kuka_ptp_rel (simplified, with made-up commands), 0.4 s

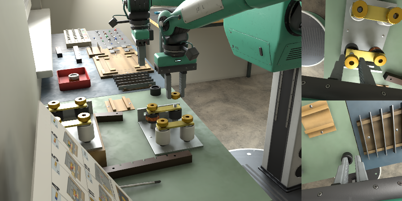R joints 91 40 -86 117 93 -93 88, 496 -135 122, 0 1 -100, -19 -98 -1, 15. L joints 120 35 -123 118 106 -67 156, 495 146 108, 0 1 -100, 99 -12 0, 29. Torso joints 489. Base. Camera 879 964 504, -32 -85 -42, -93 37 -3

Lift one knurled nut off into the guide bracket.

L: PTP_REL {A1 -1.28, A2 3.14, A3 3.59, A4 0.19, A5 -0.65, A6 -3.71, A7 -44.50}
L: GRIP(19.0)
